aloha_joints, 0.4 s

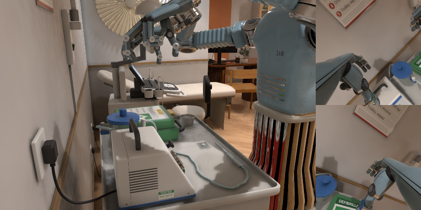R joints 62 60 -35 128 39 -98 77, 544 -159 1203, 16 9 -98, 97 -22 14, 108, tips 16 27 126, 25 152 127, 7 152 127, -11 154 122, -28 155 104. L joints 85 62 -51 110 67 -85 56, 555 98 1240, -8 3 -100, -98 16 8, 99, tips 16 -31 127, 26 -147 128, 6 -147 128, -9 -63 70, -21 -61 62. Torso joints 474. Camera 708 784 1297, -22 -94 -28, -97 23 -3
[1.489, 1.075, -0.887, 1.925, 1.173, -1.486, 0.979, 0.92, 0.016, -0.031, 0.127, 0.026, -0.147, 0.128, 0.006, -0.147, 0.128, -0.009, -0.063, 0.070, -0.021, -0.061, 0.062, 1.077, 1.048, -0.607, 2.234, 0.685, -1.718, 1.344, 1.00, 0.016, 0.027, 0.126, 0.025, 0.152, 0.127, 0.007, 0.152, 0.127, -0.011, 0.154, 0.122, -0.028, 0.155, 0.104, 0.474]

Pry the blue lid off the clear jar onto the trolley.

[1.460, 0.882, -0.980, 1.709, 1.138, -1.348, 0.805, 0.95, 0.016, -0.029, 0.127, 0.026, -0.149, 0.128, 0.006, -0.148, 0.127, -0.010, -0.063, 0.072, -0.020, -0.061, 0.063, 1.015, 0.751, -0.900, 2.253, 0.172, -1.930, 1.709, 1.00, 0.016, 0.025, 0.126, 0.025, 0.152, 0.127, 0.007, 0.152, 0.127, -0.011, 0.154, 0.122, -0.028, 0.155, 0.104, 0.478]
